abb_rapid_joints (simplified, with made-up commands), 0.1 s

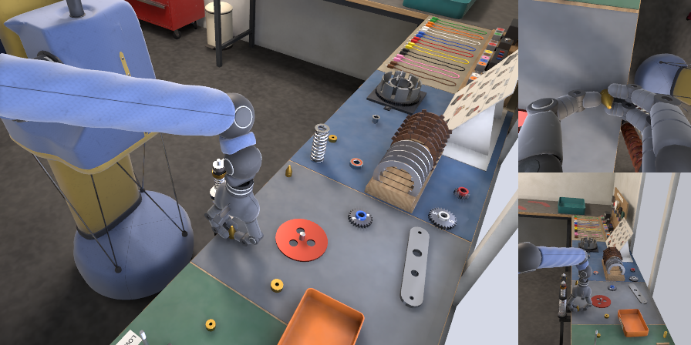R joints 128 29 -128 106 -67 32 -18, 728 -180 6, -10 0 -99, -99 2 10, 6, tips 0 -16 158, 15 14 161, -15 11 159. Torso joints 458. Base. Camera 1088 -664 782, -38 63 -68, 84 54 3
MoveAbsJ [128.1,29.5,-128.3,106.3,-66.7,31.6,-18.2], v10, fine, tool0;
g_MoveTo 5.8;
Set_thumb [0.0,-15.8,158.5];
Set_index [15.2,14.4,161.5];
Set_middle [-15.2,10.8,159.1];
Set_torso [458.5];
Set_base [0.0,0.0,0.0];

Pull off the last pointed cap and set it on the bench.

g_MoveTo 8.7;
Set_thumb [0.0,-17.8,158.5];
Set_index [15.2,16.4,161.5];
Set_middle [-15.2,12.8,159.1];
Set_base [0.1,0.0,0.0];
